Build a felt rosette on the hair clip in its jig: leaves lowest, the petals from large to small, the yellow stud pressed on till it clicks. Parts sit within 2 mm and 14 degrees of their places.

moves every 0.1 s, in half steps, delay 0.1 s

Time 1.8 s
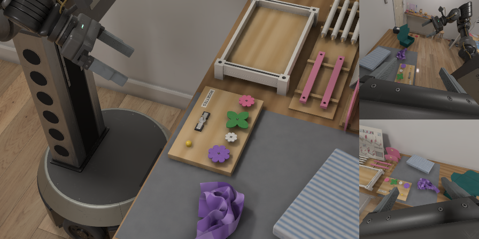C548 R467698463580558482496475403110e359679453 L515676550460545420411502546110e548686653

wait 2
R501504498
R504512497503500499500
R506520497507500499500e504518493
R511528497510498499500e505526491
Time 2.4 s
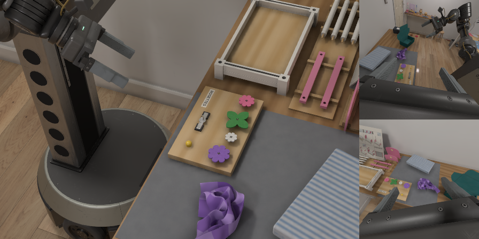C548 R467700462580558483496477403110e359682452 L515676550460545420411502546110e548686653

R514536496510498499500e508532489
R520544497512498499500e512540482
R524550502513496498500e519548481
R529558504514496499500e523552478
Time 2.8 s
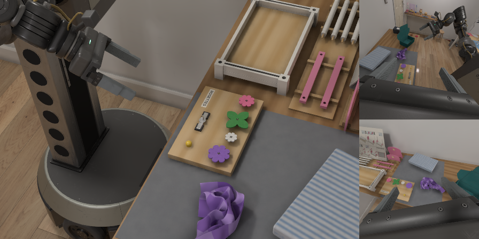C548 R471709462581558490498485401110e362689449 L515676550460545420411502546110e548686652

R534564514516494500500
R540570519515492501500e538556475
R543574530515490501500e545556476
R547578539515488501500e550558479
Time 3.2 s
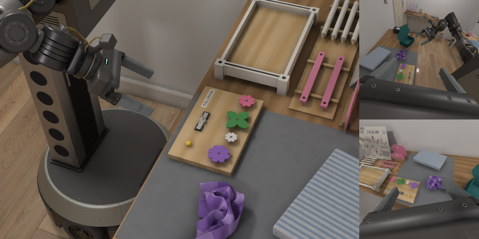C548 R478721465581559499503495400110e369700444 L515676550460545420411502546110e548686653

R549578549514488503500e556552480 Le499500502
R549578556513486505500e566546479
R551574566511484506500e574542481
R550580575507480508500e582538483
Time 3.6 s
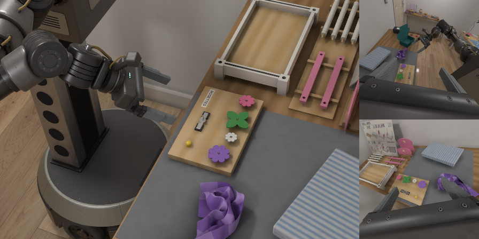C548 R488736476579560512512504401110e381710440 L515676550460545420411502546110e548686653

R544574574505480507500e578530490
R537570575502482508500e577520492
R528566574500482509500e575516492
R523564571497482510500e575508495
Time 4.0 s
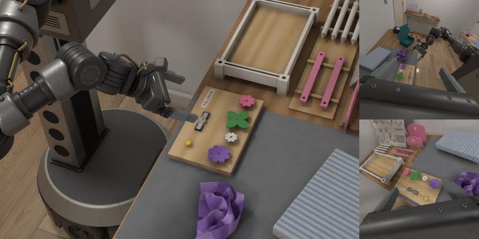C548 R496751490573564523524507403110e397715438 L515676550460545420411502546110e548686653

R518558564495482509500e573502503
R513554557493484510500e566496499
R506550551491484509500e563494502
R502544542491486509500e555494503
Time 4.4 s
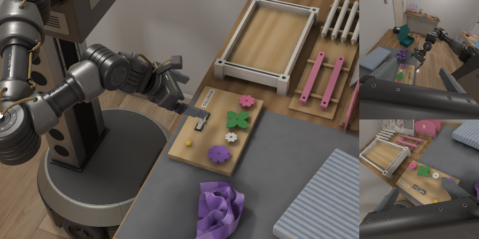C548 R499762502566570528535504406110e410715438 L515676550460545420411502546110e548686653

R500536534492490507500e549490506
R499532527493492505500e540490506
R498526520494492503500e529486504
R498518512495494504500
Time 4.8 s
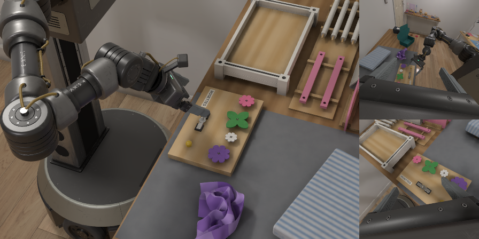C548 R499768507561574528541501409110e418713439 L515676550460545420411502546110e548686653

R498510508496496503500
hold
hold
R500500500
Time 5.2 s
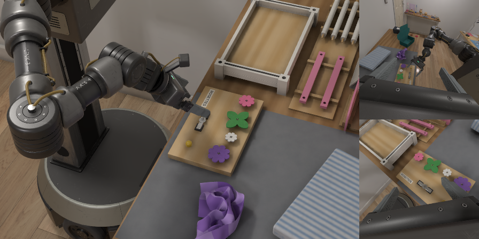C548 R499770508560575528543500410110e420712439 L515676550460545420411502546110e548686653

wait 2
R500500500
L500496500
Re498494499 L500490500e500492500
R500502500e497492501 L499482502e500484500
Re497492501 L499476502e500476500
Re497492501 L499472502e500472500
